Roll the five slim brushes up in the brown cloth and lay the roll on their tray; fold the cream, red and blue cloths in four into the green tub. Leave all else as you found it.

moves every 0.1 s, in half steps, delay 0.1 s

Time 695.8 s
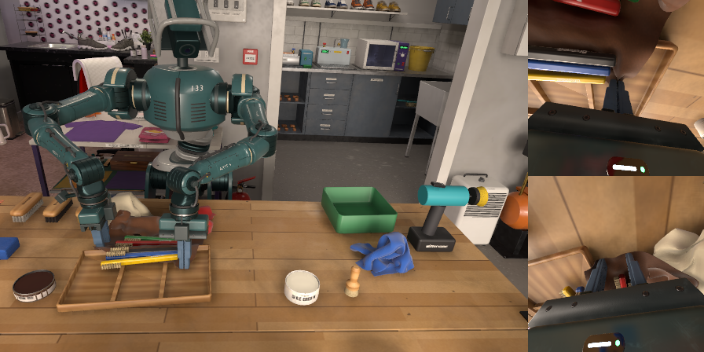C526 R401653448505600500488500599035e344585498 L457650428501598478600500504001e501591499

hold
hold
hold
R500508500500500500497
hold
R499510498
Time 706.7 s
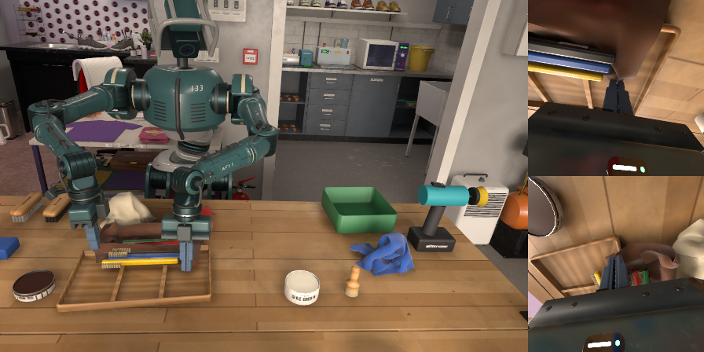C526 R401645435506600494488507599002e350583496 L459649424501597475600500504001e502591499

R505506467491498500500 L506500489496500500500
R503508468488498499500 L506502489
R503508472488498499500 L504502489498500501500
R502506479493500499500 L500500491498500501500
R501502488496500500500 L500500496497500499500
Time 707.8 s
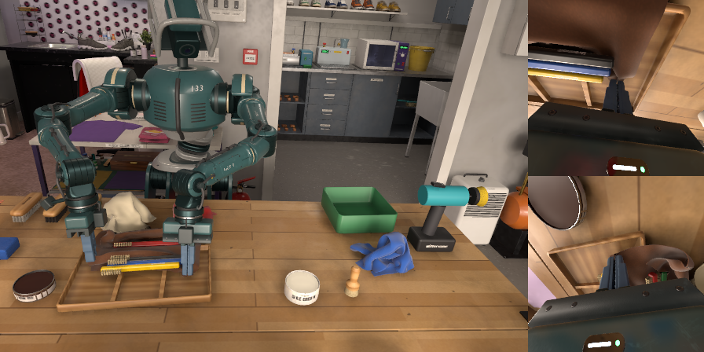C526 R403647426507598484486517598002e354585495 L461649420501596471600500503001e501591499

R499508512
R501508513502500499510e492496501
R501504508502500499507
R499500503500500500500
hold
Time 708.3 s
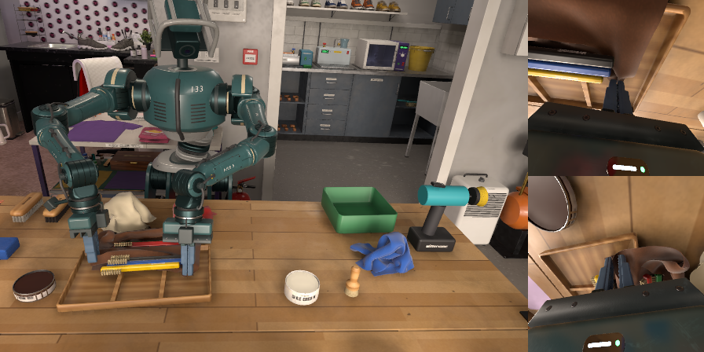C526 R403649429507599484486516598009e352584496 L461649420501596471600500503001e501591499

R500500500500500500510
hold
R500498500
hold
hold
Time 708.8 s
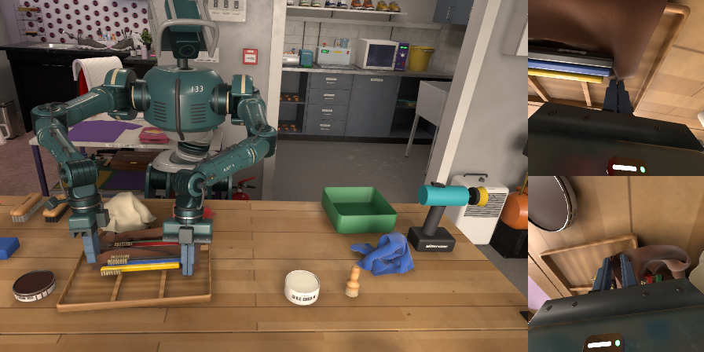C526 R403649429507598484486517598018e352584496 L461649420501596471600500504001e501591499

hold
hold
hold
hold
hold
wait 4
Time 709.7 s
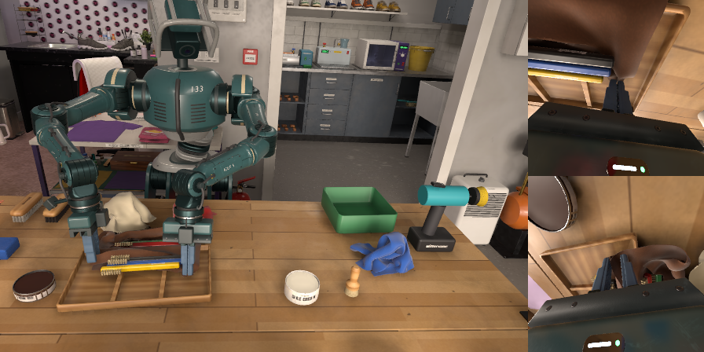C526 R403649429507598484486517598018e352584496 L461649420501596471600500503001e501591499

hold
hold
hold
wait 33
R500500500500500500508
hold
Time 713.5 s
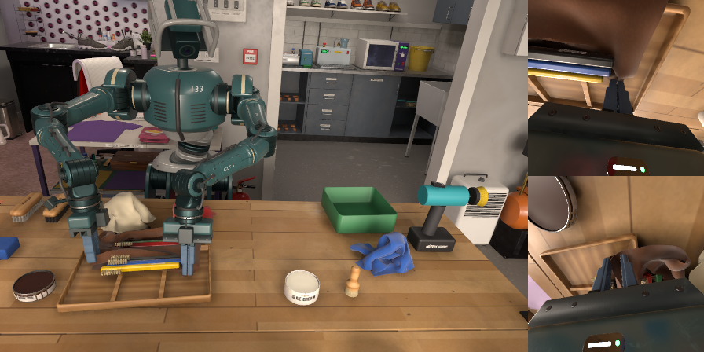C526 R403649429507598484486517598018e352584496 L461649420501596471600500503001e501591499

R501496502500500500508
R501488502 L500500500501500502500
R502478499500500500504
R504470498 L502500499500500504500
R506464499500500500505 L502500499499500507500
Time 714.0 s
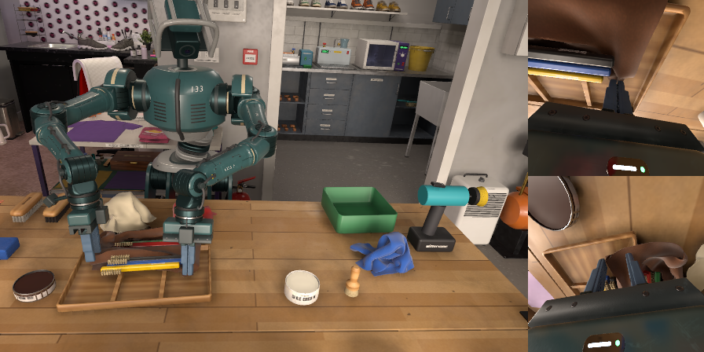C526 R403646429507598484486517598035e351583496 L461649420500596471600501503001e501591499

R509464500 L502500499499500507500
R511470500500500500503 L502500499500500509500
R514482498 L501500497500500511500
R523490497500500500503 L499500498500500511500
R538492497500498500500 L500498500499500512500
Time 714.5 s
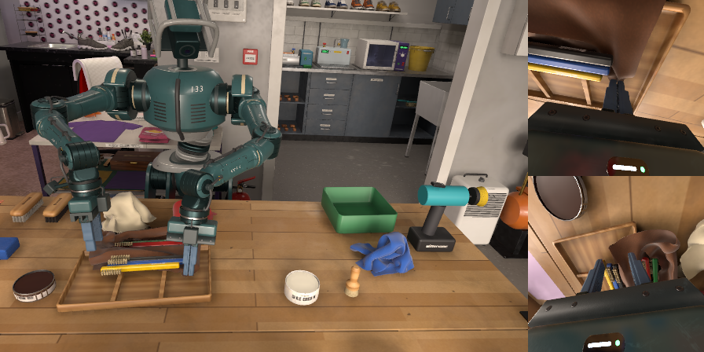C526 R405638429507598484486517598043e353580495 L461649420493595471600509503001e504593500

R548494494 L502498499499500512500
R555496496500498500500 L504500498500500511500
R557496495500498500505e554496494 L502500499500500509500
R557496495498498501500e555492496 L502500499500498509500
R554496494498498501503 L500500500500500509500
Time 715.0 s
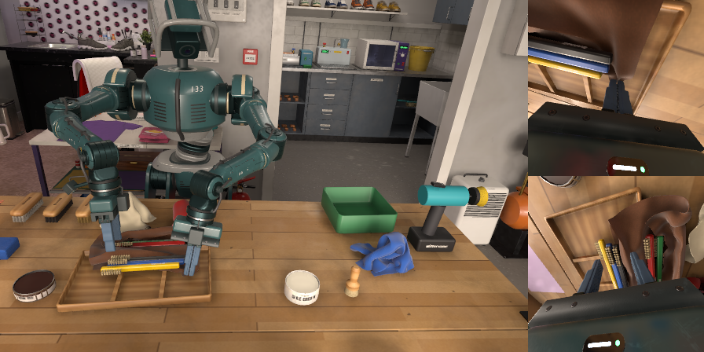C526 R418636428508599485485516597051e365579493 L461649420483594470598519503001e508594502

R544498496499498498500 L500500500499500507500
R531498497499498498500 L500500500500500504500
R517500499
R506500499
hold
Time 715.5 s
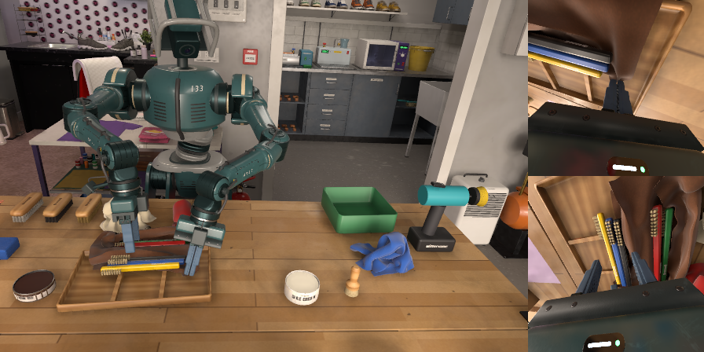C526 R429636427508598484483517597054e376579493 L461649420478593470597524503001e510595502

hold
hold
hold
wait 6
R507510495501500502497
R511520491501502502500
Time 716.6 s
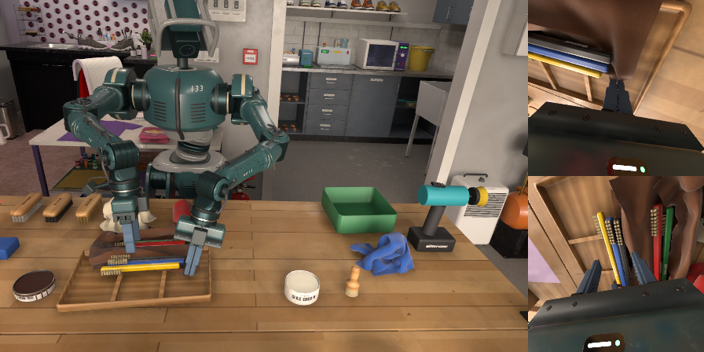C526 R429636426508598484483517597054e376579493 L461649420478593470597524503001e510595502

R515524489
R512524488498502501497
R514524487
R513522490499502503500
R508514499
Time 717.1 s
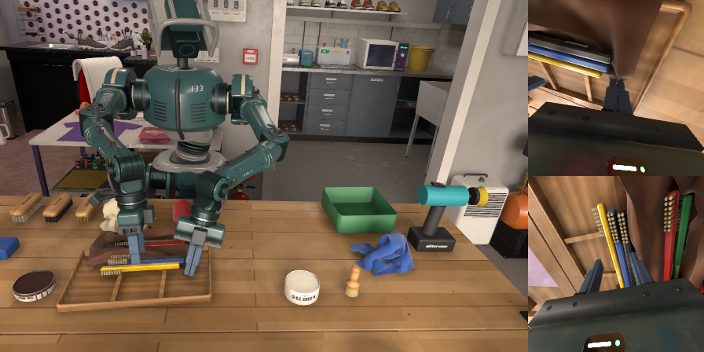C526 R432642423507598484485517597048e385583494 L461649420478593470597524503001e510595502

R501506506
R495504509
R498504510
R501508506
R502512504
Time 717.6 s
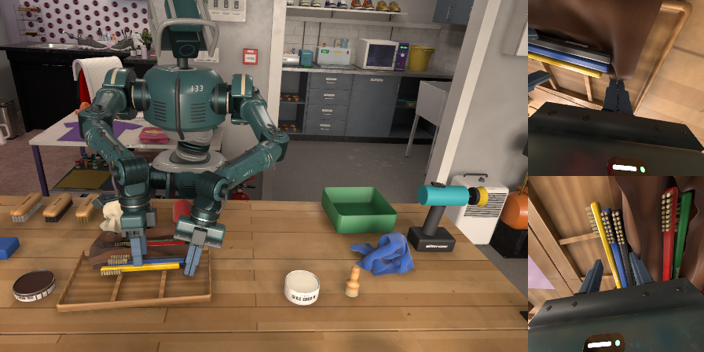C526 R433644425506598483485517597048e385584494 L461649420478593470597524503001e510595502

R501514502
R500514500
R499516498
R500514500
R500508500
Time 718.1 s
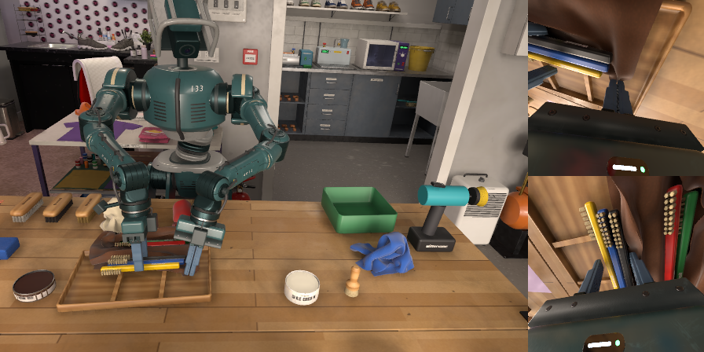C526 R433648425506598484485517597048e385586494 L461649420478593470597524503001e510595502

R500502500
hold
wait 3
R500502500500500500496
hold
R500502500500500500496
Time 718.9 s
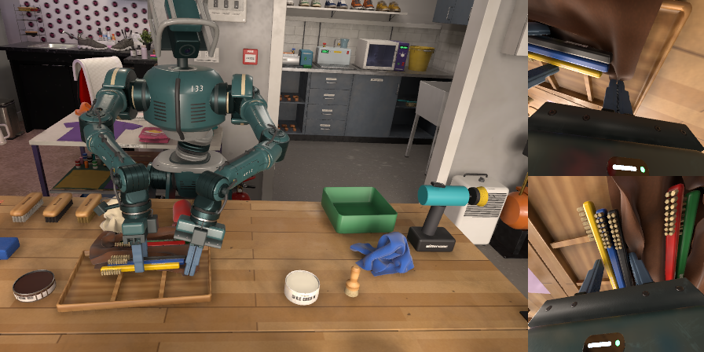C526 R433649425506598484485517597044e385587494 L461649420478593470597524503001e510595502

R500502500
R500502500500500500496
hold
hold
hold
hold
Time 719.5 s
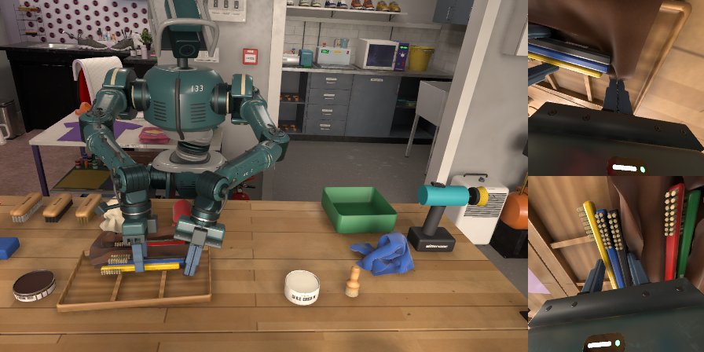C526 R433649425506598483485517597041e385587494 L461649420478593470597524503001e510595502

R501496502
R501488502
R500480500
R498476501 L500500500
R499476503
R501478502
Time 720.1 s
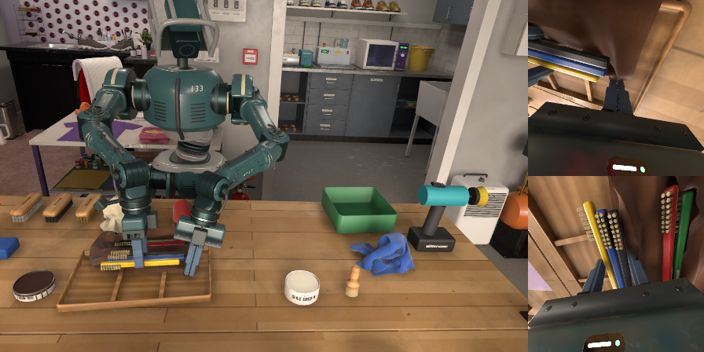C526 R433646426506598483485517597041e384585494 L461649420478593470597524503001e510595502

R500482500
R500484500
hold
hold
hold
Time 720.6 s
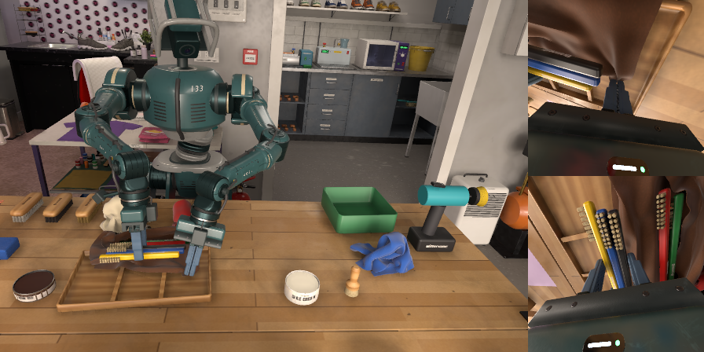C526 R433641426506598483485517597041e383583494 L461649420478593470597524503001e510595502

hold
R500500500500500500506
hold
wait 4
R499500507503500501500
R497500514504500500500
